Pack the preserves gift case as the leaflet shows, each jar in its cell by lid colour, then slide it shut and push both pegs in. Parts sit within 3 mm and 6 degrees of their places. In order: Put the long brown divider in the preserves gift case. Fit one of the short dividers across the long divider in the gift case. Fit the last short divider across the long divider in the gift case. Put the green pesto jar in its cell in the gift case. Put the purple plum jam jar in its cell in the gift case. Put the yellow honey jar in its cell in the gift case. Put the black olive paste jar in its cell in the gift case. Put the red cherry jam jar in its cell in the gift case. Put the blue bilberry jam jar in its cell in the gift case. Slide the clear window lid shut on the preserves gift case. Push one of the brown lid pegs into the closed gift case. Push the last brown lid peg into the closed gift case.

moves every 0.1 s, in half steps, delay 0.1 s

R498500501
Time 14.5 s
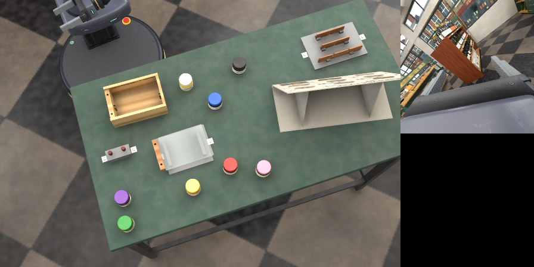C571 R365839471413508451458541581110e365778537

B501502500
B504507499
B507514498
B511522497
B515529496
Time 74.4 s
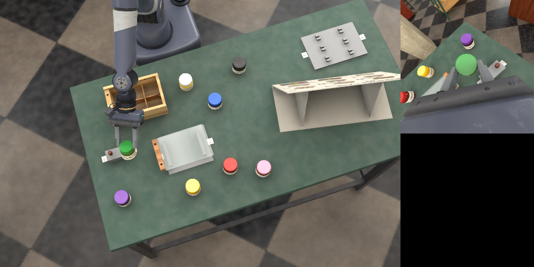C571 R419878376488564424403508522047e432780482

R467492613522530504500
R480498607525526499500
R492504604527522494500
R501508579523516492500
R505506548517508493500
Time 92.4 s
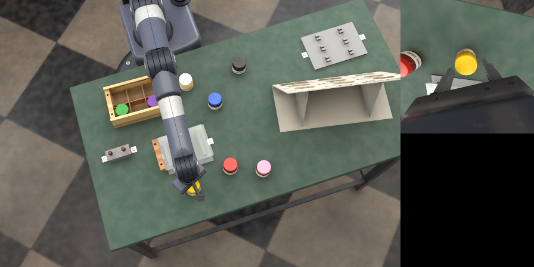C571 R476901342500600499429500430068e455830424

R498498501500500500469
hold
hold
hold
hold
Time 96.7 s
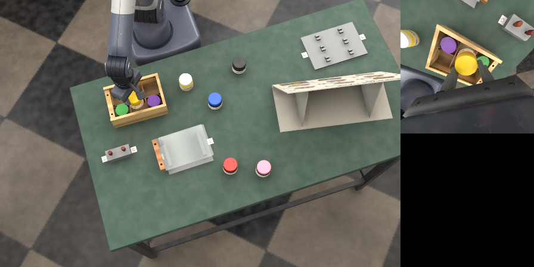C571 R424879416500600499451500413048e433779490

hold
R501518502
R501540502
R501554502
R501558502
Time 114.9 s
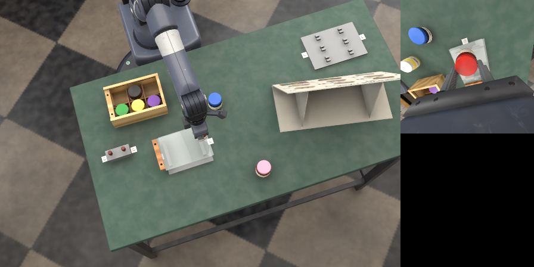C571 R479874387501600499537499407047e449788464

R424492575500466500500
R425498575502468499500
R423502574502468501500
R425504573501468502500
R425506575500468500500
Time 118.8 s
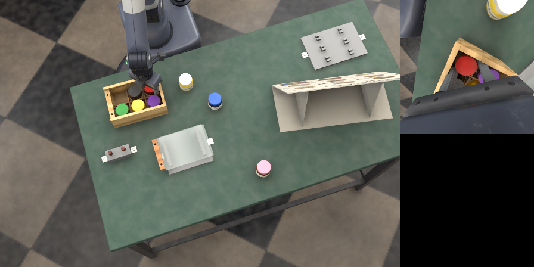C571 R436899433501600499587499451051e435779491

R500470500
R499460502
R502456501500498500500
R525454499500488500500
R553458496500476500517
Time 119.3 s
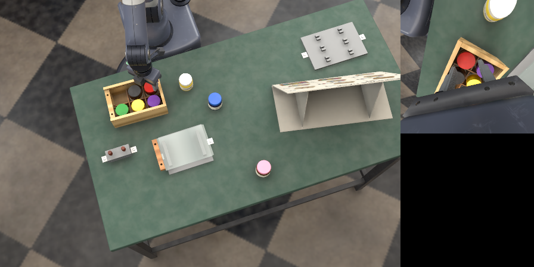C571 R438889433501600499589499455051e434778500

R576466495500468500500
R589470492500464500500
R598476487500462500500
R601486482502462499500
R600496478502462499500
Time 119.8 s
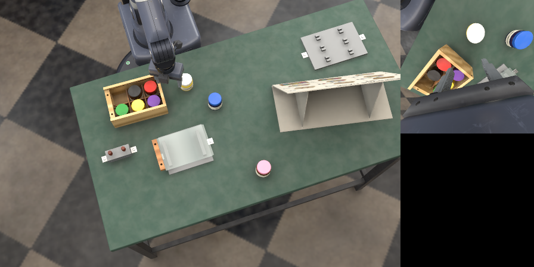C571 R462881430500600499599500486068e437778497

R595506475501460498500
R591516475499460498500
R591526475499462498500
R590534479499464498500
R586538482499464498500
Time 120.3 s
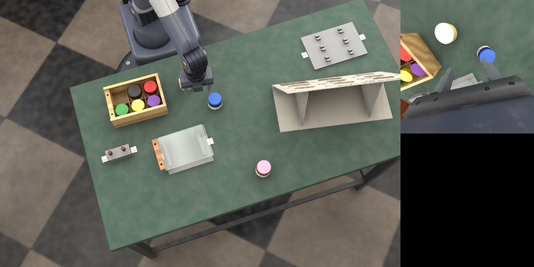C571 R487886423500600499598500522068e448781482

R569530487499472498500
R543520492499482498500
R522512496
hold
hold
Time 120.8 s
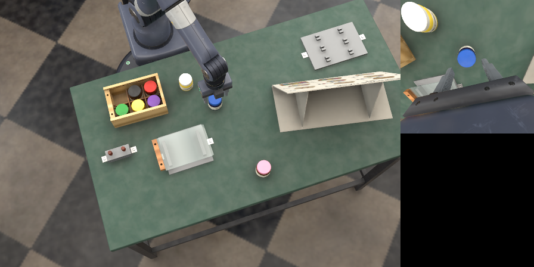C571 R499891420501600499593500536068e456785476

hold
hold
hold
R498498501
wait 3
R496516501
R497534503
R497540503502500501500
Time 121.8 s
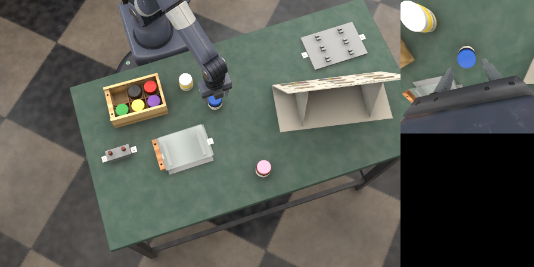C571 R498895421501600499593499536068e456785475

R499534502
R500522500
R498512501
R498504501
hold
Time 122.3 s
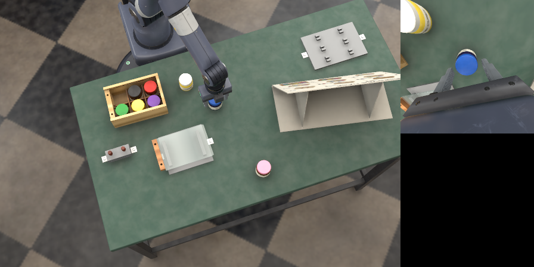C571 R498901421500600500593500536068e459787472

hold
R498498501499500498469
hold
hold
hold
hold
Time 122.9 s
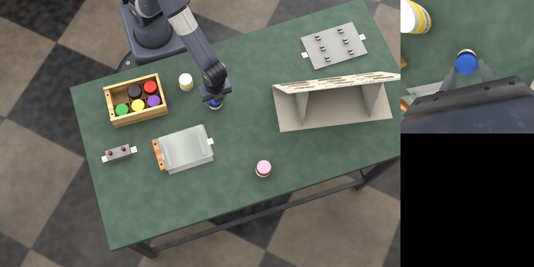C571 R498901421501600500593499536048e458787472

hold
R498492501
R498476501
R498464501
R498462501
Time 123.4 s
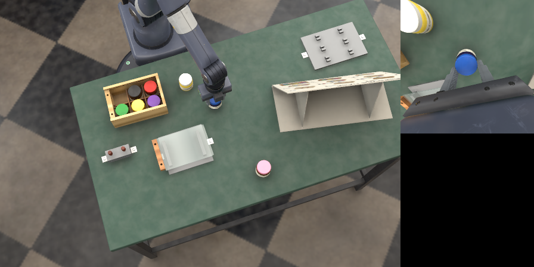C571 R498897421501600500593499536047e457786474

R500472500
hold
R498498501
hold
hold
R480484502500496500500
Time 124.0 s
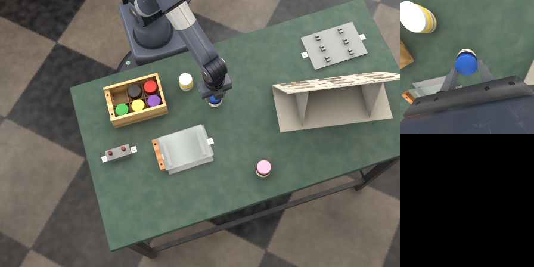C571 R498893421501600500593499536047e456785475

R457470504500492500500
R431454507500490500500
R415444507500488500500
R402442507500484500500
R398448506501482502500
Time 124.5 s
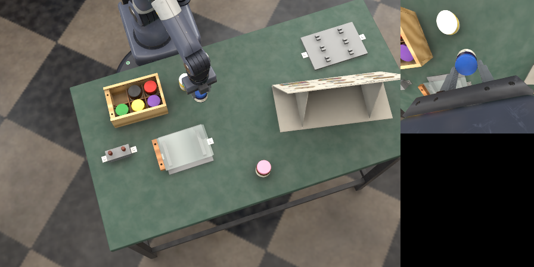C571 R480881423502600499589499546047e444780487

R395456503501480502500
R392462501501478502500
R392474501501474502500
R390486500501472502500
R387496498501472502500
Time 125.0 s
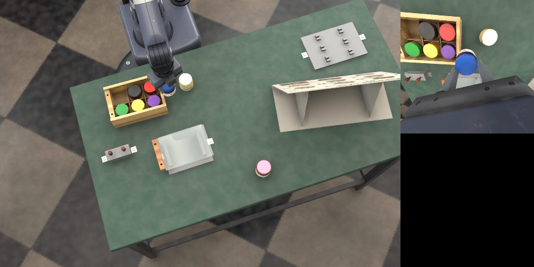C571 R451873424501600500577499564047e435778499

R385504499499470502500
R385510499498470501500
R386514501500472500500
R390518502501472502500
R399520503499476502500
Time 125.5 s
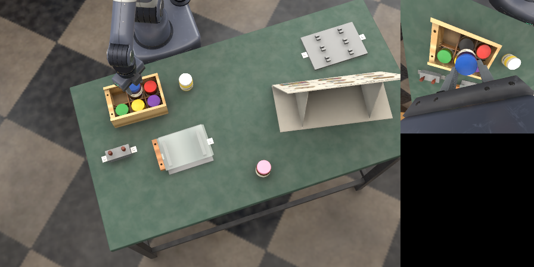C571 R421876425501600499557500582047e433778499

R420518504499480502500
R447512502501488502500
R473504499501494502500
R489500499
hold
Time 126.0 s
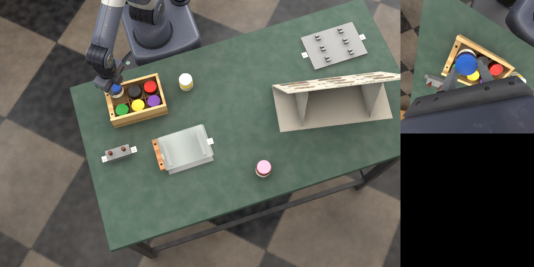C571 R408879426500600499548501587047e432778495

R500500500
hold
hold
hold
R502500499
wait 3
R498518501
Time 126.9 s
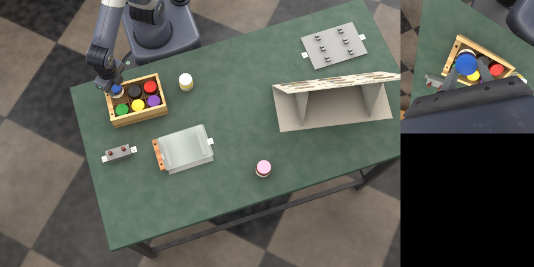C571 R408879425500600499549501587047e432778495

R498538501
R498550501
R500556500
R500554500
R501550502
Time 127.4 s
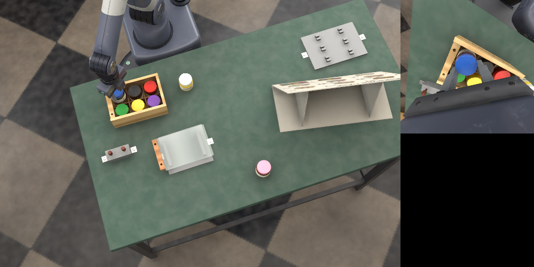C571 R408893425500600499549501587047e429779487

R501538502
R500524500
R500510500
hold
hold
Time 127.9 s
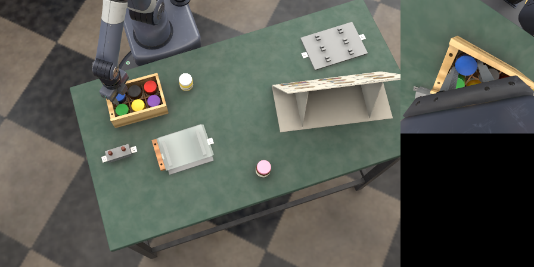C571 R408899425500600499549501587047e427780483

hold
R498500501
R498504499500500500514
R499504498500500500504
R500498500
R500484500
R498470501
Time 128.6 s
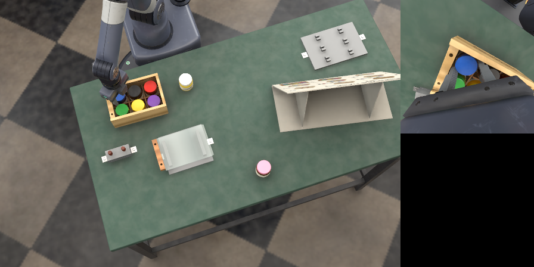C571 R408898425500600499549501587051e427780483

R501460502
R501454498500498500500
R514456484495490505500
R528462467493480510487
R539470456489472513500
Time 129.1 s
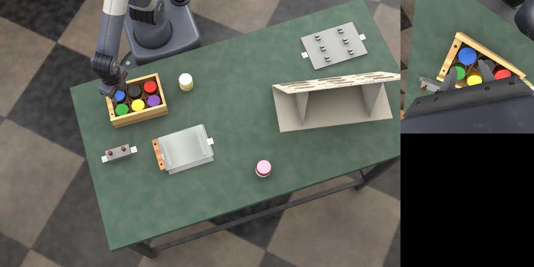C571 R411887422496600496542505591046e431779490

R544478448488468516500
R544482448486468516500
R544484450486468516500
R540490458488468518500
R536494459489468520500
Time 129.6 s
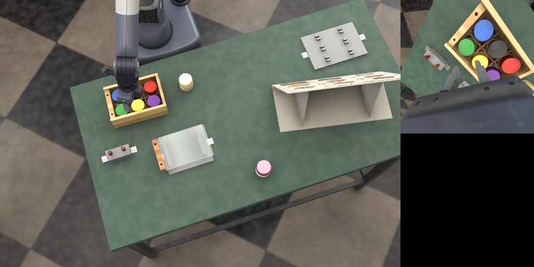C571 R422882408483597482511520597038e434779489

R531496464486468518500
R530498467486468518500
R527502470487468520500
R523504473489470520500
R524506475488468518500
